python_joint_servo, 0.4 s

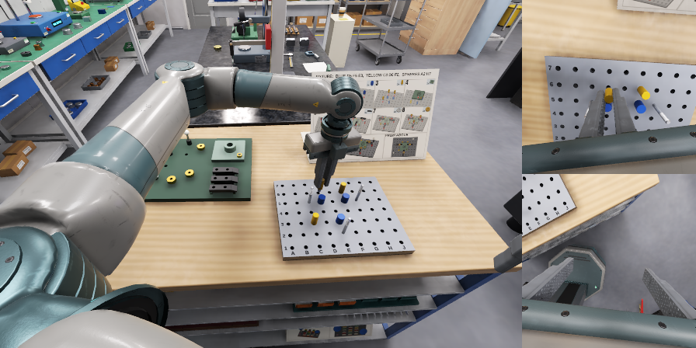R joints 103 55 -84 129 -74 98 -105, 453 -261 223, 0 0 -100, 0 -100 0, 128. L joints 87 31 -91 98 -93 88 -67, 618 133 73, 0 0 -100, 72 -70 0, 14. Torso joints 719. Base. Head 31 45. Camera 126 41 577, 60 36 -71, 51 -86 0
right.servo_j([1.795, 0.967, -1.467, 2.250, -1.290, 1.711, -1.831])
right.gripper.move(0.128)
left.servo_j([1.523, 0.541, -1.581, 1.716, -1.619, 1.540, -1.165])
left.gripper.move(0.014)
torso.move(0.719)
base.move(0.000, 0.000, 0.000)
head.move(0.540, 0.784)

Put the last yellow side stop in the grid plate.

left.servo_j([1.520, 0.547, -1.582, 1.718, -1.622, 1.537, -1.168])
left.gripper.move(0.000)
